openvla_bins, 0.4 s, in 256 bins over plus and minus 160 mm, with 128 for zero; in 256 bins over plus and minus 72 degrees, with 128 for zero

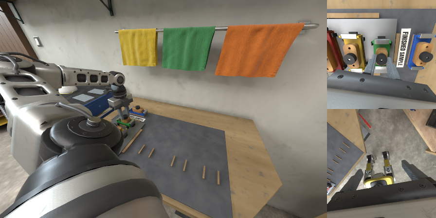R 255 146 48, 0 84 54, 56 44 -70, 110. L -216 38 609, 0 84 54, 58 -44 69, 29. Base. Head 56 32. Camera 431, 0 -84 -54

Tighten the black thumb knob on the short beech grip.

128 128 128 128 128 128 255 128 128 128 128 198 173 53 128 128 128 128 128
